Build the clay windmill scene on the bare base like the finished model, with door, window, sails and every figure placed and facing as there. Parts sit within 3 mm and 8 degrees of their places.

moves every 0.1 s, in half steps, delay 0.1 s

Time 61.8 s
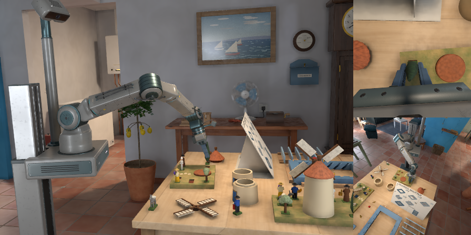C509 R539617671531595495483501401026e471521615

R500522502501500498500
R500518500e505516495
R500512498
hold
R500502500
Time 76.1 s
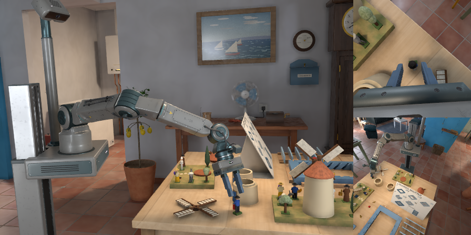C509 R548619540522591464415500448041e453534570

R506554490
R504540493
R503526495
R501512498
hold
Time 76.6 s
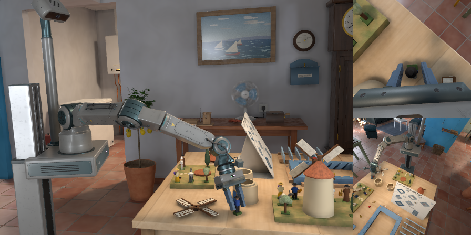C509 R549630538522591464415500448041e456544571

hold
R500498500500500500460
hold
hold
R500500502
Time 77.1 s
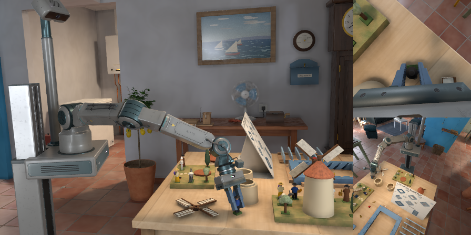C509 R550630538522591464415500448026e456545571

hold
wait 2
R500486500
R500470500
R497446505500498500500
R494432510500494500500
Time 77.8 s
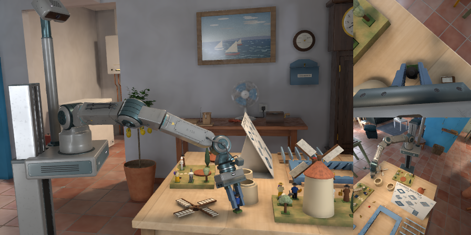C509 R550627538522591464415500448026e456543571

R495432512500492500500
R495446512500492500500
R494458516500494500500
R487464524500492500500
R476462545500488500500
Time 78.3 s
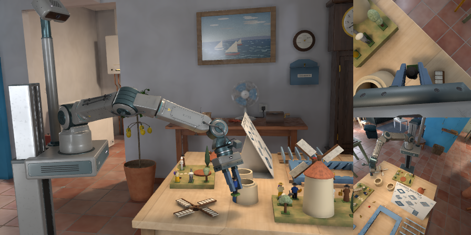C509 R548612541525591465418500443026e451531569

R464462569500484500500
R451472591500478502500
R442484605500474502500
R439494610502472501500e469436508
R438498613502472501500
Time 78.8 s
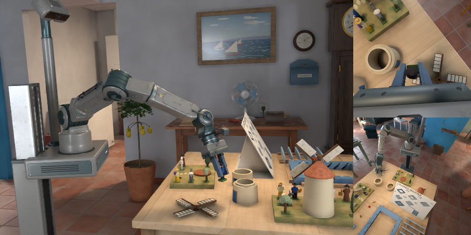C509 R539604561530590469429500429026e443514567

R438500613502472501500
R440502612500472500500
R440502612500470500500
R440500614502470501500
R438500613502472501500
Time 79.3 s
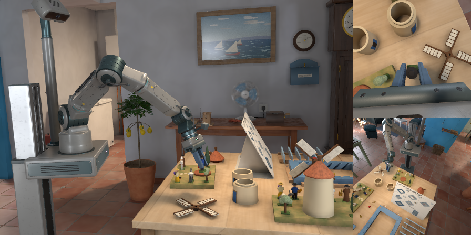C509 R523604591537590478450500413026e438501572

R439502610500472500500e503472530
R439504610500474500500
R442508605500476502500
R450514589500480502500
R461522568500486502500
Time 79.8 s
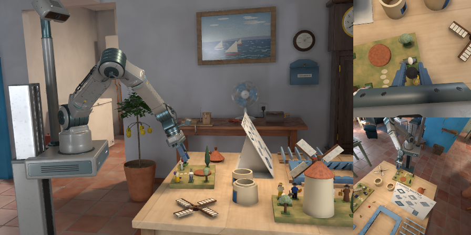C509 R508605621541591488473500404026e439496578

R476526543500490500500e524514513
R487528524500494500500e520518507
R493538514502494500500e522528498
R496548509502494500500
R498546507500496500500
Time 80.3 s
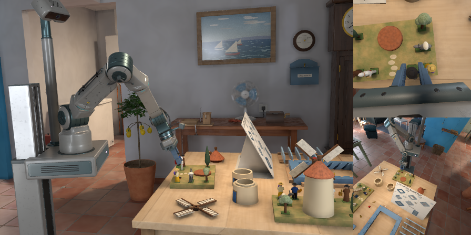C509 R502613632542591492482500402026e445500581

R499536502
R500520500
hold
hold
hold
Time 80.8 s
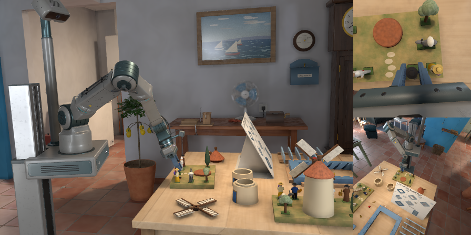C509 R502621633542591493484500401026e450508580

R500508500
R500518500498502499500
R500524500
R500522500498500499500
R500518500e510510506
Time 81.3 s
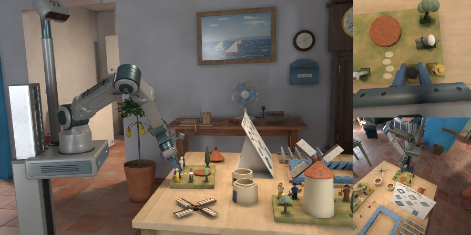C509 R502625633542590492483499401026e451511579

R500514500e508508506
Re504506501
hold
hold
hold
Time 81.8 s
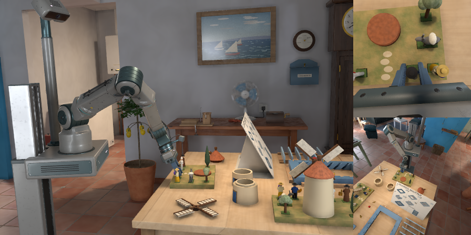C509 R502627633543590491483499401026e453513580

R498502500500500500511
hold
hold
hold
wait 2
R498486500e491500490
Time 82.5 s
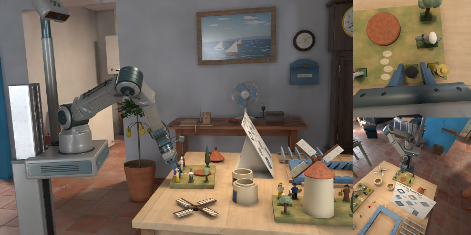C509 R502627633543590491483499401037e453513580

R494468501e482496480
R486442501e469468485
R484426500
R486428501
R493442498500502500540
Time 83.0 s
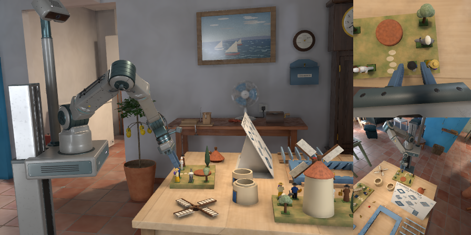C509 R499614633543590491483499401037e447507577

R504462493500502500540
R515478486500502500540
R535488468500504500534
R553492449500506500500e489498490
R576494431500508500500e492506485
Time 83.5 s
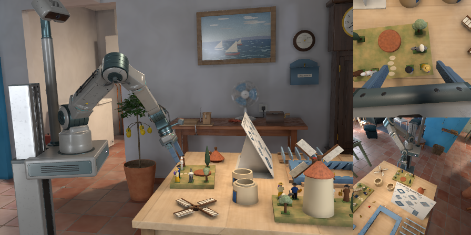C509 R504606628542590490480499402110e441500577

R589496420500510500500e499518482
R596500414502512500500e505528480
R596500414502512500500
R596500414500512500500
R596498414500512500500
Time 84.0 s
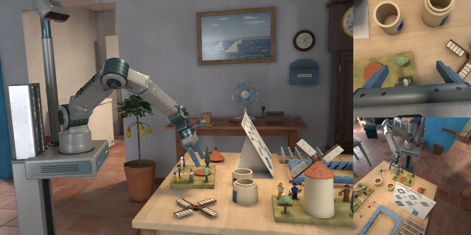C509 R527606606541590487471499404110e441505572

R598500413500512500500
R597500411500512498500
R594500414500512498500
R589502420500510498500
R574504434500508498500
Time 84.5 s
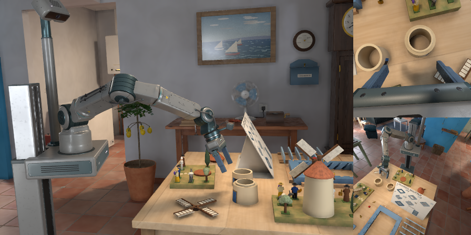C509 R551606582538591483461500408110e449519571

R556508451
R534512471500502500500
R517516487500502500500
R511522493
R507526496
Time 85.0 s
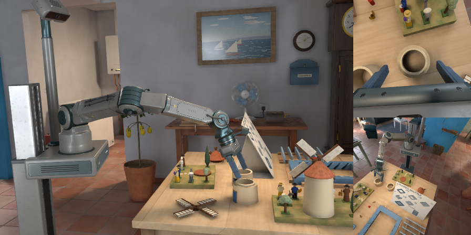C509 R561609572538591482457500410110e455531573

R504520499
hold
hold
hold
R501512496
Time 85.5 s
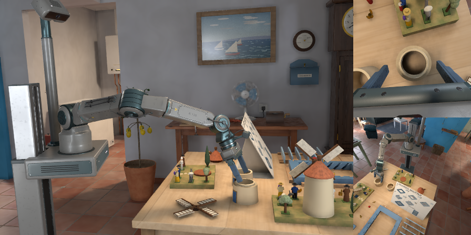C509 R562612572538591482457500410110e457534574

R502528491
R508548490500502498500
R511560493
R511554495500500500500
R508536498
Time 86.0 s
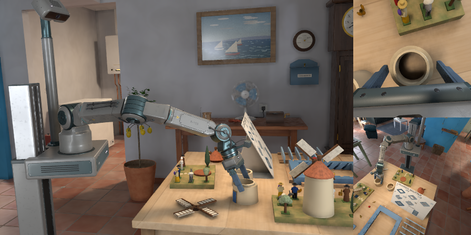C509 R564623570538591482457500410110e458540575

R504516499
R500504500
hold
R500500500500500500460
R500500500500500500460
R500500500500500500460
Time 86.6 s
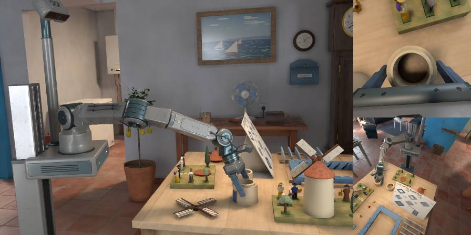C509 R565626570538591482457500410110e460544576

R500500500500500500490
R500500500500500500490
R500500500500500500490
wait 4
R500486500
R498466500
R497438505500502500500
R495420512500504500500
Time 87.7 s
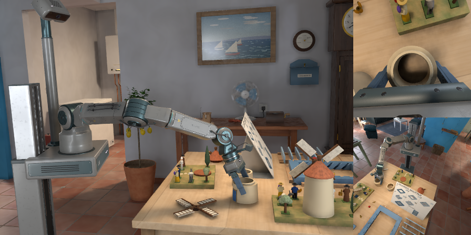C509 R565623570538591482457500410095e459542576

R493424514500506500500
R491438515500506500500
R492452517500506500500
R491454523500506500500
R478454545500510500500
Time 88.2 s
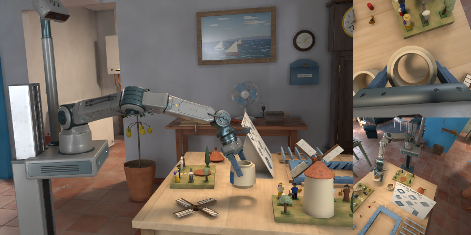C509 R563606573537591480453500412095e457531576

R464452569500514500500
R452462595500516500500
R445478609500518502500
R443492616500520502500
R440496614498522500500
